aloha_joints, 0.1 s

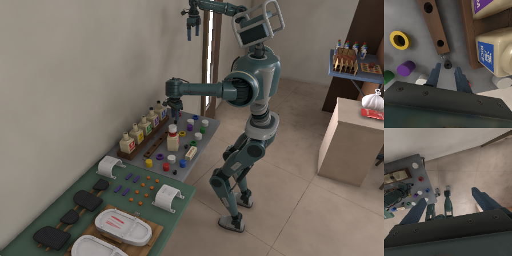R joints 141 27 -128 65 -47 101 -153, 505 -237 463, 0 0 -100, 0 -100 0, 110. L joints 92 26 -117 93 -89 64 -53, 466 115 52, 0 1 -100, 87 -48 0, 34. Torso joints 414. Base. Camera -225 1368 985, 34 -74 -58, -91 -42 1
[1.609, 0.462, -2.041, 1.618, -1.561, 1.122, -0.930, 0.31, 2.457, 0.476, -2.231, 1.138, -0.819, 1.762, -2.670, 1.00, 0.414, 0.000, 0.000, 0.000]

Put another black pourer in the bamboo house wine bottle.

[1.605, 0.460, -2.041, 1.611, -1.562, 1.120, -0.935, 0.31, 2.457, 0.476, -2.231, 1.139, -0.819, 1.762, -2.670, 1.00, 0.414, 0.000, 0.000, 0.000]
